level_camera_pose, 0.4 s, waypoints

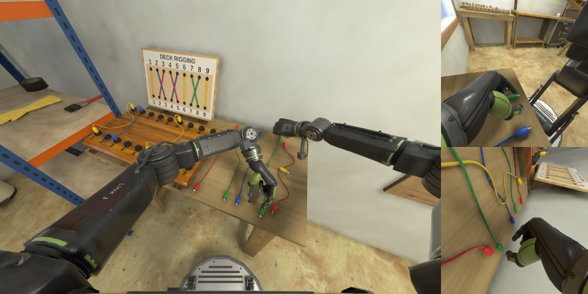R 296 479 550, 29 73 62, -91 2 41, 15, tips 15 26 124, 15 68 126, 7 44 74, -10 40 66, -21 39 59. L 123 477 208, -30 73 -62, -90 0 43, 16, tips 15 -25 124, 16 -68 125, 7 -43 74, -10 -40 66, -21 -39 59. Base. Head 0 46. Camera 526, 0 72 69, 100 0 0
R574620387529573562409502541015t500500500i500500500m500500500r500500500l500500500 L531619302470573438410500543016t500500500i500500500m500500500r500500500l500500500 B500500500 E500500

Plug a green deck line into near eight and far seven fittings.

R575620387529573562409501541015t500501500l500500499 L532619301470573438410499543016t500500499l499500500 B500499500
